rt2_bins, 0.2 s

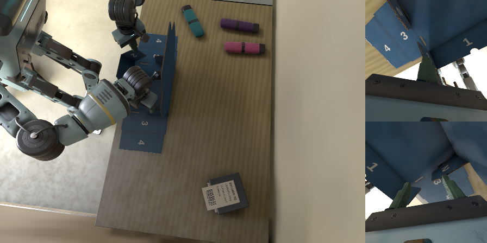R 533 -173 82, -8 2 -100, 94 -32 -8, 72. L 444 45 110, 1 0 -100, -64 -77 -1, 0. Base. Camera 757 -500 986, -7 31 -95, 98 21 0

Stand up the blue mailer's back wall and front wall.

0 128 128 128 128 128 128 87 148 129 119 129 129 129 254 128 128 128
